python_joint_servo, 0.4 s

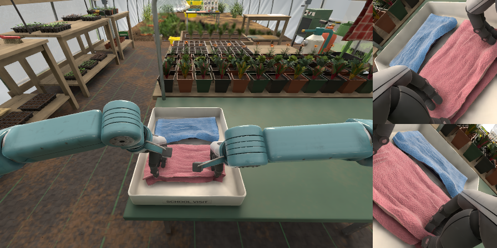R joints 99 34 -95 123 50 -86 92, 485 -91 31, -9 -1 -100, 100 1 -9, 6, tips 15 36 124, 21 56 125, 4 58 125. L joints 89 34 -78 119 59 -88 70, 479 81 51, -23 -1 -97, -95 20 23, 25, tips 15 -26 125, 21 -66 126, 4 -67 125. Torso joints 189. Base. Head 0 40. Camera 205 0 451, 77 0 -64, 0 -100 0
right.servo_j([1.725, 0.585, -1.664, 2.153, 0.875, -1.507, 1.601])
right.gripper.move(0.006)
right.move_thumb(0.015, 0.036, 0.124)
right.move_index(0.021, 0.056, 0.125)
right.move_middle(0.004, 0.058, 0.125)
left.servo_j([1.554, 0.598, -1.358, 2.070, 1.037, -1.541, 1.228])
left.gripper.move(0.025)
left.move_thumb(0.015, -0.026, 0.125)
left.move_index(0.021, -0.066, 0.126)
left.move_middle(0.004, -0.067, 0.125)
torso.move(0.189)
base.move(0.000, 0.000, 0.000)
head.move(0.000, 0.699)

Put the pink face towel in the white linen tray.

right.servo_j([1.723, 0.585, -1.665, 2.151, 0.873, -1.506, 1.600])
right.gripper.move(0.005)
right.move_thumb(0.014, 0.036, 0.124)
left.servo_j([1.525, 0.596, -1.376, 2.054, 1.007, -1.512, 1.208])
left.move_thumb(0.015, -0.027, 0.124)
left.move_index(0.021, -0.067, 0.126)
